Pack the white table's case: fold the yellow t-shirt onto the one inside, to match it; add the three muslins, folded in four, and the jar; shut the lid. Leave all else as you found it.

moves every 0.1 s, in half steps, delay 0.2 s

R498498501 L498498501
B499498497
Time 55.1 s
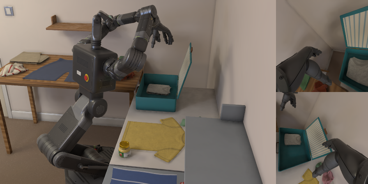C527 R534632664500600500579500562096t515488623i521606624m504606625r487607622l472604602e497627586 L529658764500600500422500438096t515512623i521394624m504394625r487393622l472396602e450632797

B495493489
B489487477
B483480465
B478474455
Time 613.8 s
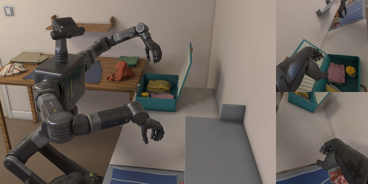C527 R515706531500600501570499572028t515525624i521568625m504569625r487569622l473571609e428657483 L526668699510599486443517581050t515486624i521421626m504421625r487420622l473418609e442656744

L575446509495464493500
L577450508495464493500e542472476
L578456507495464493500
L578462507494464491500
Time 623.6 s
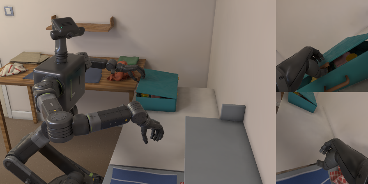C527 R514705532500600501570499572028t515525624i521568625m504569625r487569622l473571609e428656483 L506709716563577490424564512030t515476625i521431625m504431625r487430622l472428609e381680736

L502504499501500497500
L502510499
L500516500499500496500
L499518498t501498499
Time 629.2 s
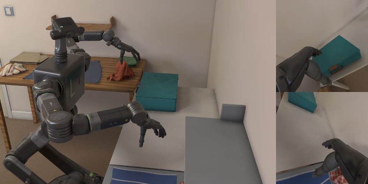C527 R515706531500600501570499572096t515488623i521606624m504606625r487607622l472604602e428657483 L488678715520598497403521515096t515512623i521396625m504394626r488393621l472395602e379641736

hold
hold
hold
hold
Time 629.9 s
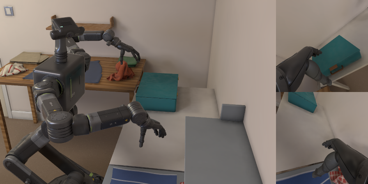C527 R514706531500600501570499572096t515488623i521606624m504606625r487607622l472604602e428657483 L489678715520598497403521515096t515512623i521396625m504394626r488393621l472395602e379641736

hold
hold
hold
hold
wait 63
done
